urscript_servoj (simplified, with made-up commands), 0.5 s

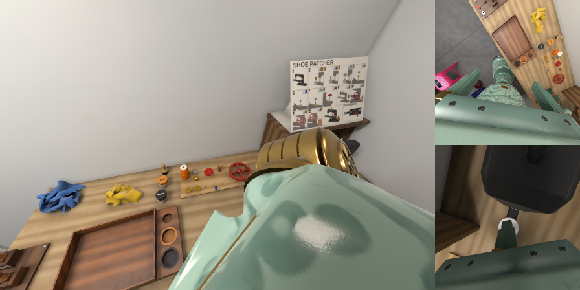R joints -40 18 75 97 65 -100 74, -49 -694 891, -8 -31 -95, -96 27 -1, 0. L joints 139 12 -100 77 -91 125 -160, 410 40 1366, 0 0 -100, 0 -100 0, 110. Torso joints 405. Base. Head -60 42. Camera 86 -70 1449, 37 -65 -67, -87 -50 0
right: servoj([-0.6916, 0.3151, 1.3146, 1.6851, 1.1357, -1.7427, 1.2975])
right: rq_move(255)
left: servoj([2.4338, 0.2159, -1.7530, 1.3361, -1.5889, 2.1877, -2.7906])
left: rq_move(0)
set_torso([0.405])
set_base([0.000, 0.000, 0.0000])
set_head([-1.0471, 0.7321])

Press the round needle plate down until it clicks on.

right: servoj([-0.6918, 0.3187, 1.3153, 1.6751, 1.1458, -1.7434, 1.2931])
left: servoj([2.4354, 0.2131, -1.7535, 1.3330, -1.5889, 2.1896, -2.7925])
set_base([0.000, 0.000, 0.0001])
